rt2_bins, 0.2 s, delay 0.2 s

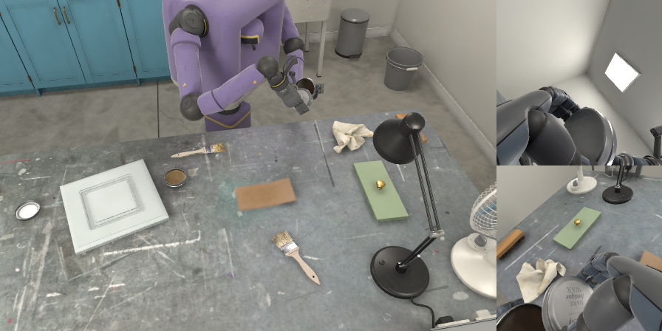R 495 -193 1130, -7 74 -67, 77 -38 -51, 73, tips 16 -5 106, 26 83 106, 7 83 106. L 469 -103 1109, 12 -84 53, -93 -29 -24, 69, tips 16 0 106, 26 -84 107, 7 -84 107. Camera 1020 -1233 2010, -40 56 -73, 81 58 -1

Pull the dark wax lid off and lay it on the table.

0 139 119 109 100 125 128 74 128 128 128 128 128 128 128 128 128 128 128 128 128 128 128 87 128 128 128 128 128 128 128 128 128
